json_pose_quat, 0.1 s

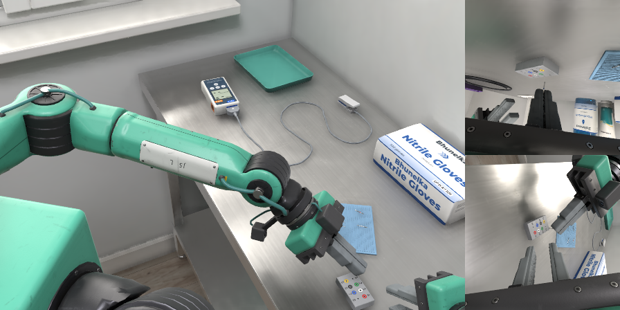R 307 -515 76, 62 47 -62, 56 28 78, 20. L 377 -457 54, -19 -78 -60, 97 -24 -1, 1. Camera -127 -374 696, 74 18 -65, 22 -98 -1
{"right": {"position": [0.307, -0.515, 0.076], "rotation": [0.169, 0.447, 0.783, 0.399], "gripper": 0.020}, "left": {"position": [0.377, -0.457, 0.054], "rotation": [0.275, 0.702, 0.554, -0.353], "gripper": 0.001}}

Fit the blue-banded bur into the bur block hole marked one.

{"right": {"position": [0.306, -0.515, 0.076], "rotation": [0.169, 0.447, 0.782, 0.399]}, "left": {"position": [0.377, -0.455, 0.050], "rotation": [0.277, 0.702, 0.552, -0.354], "gripper": 0.004}}
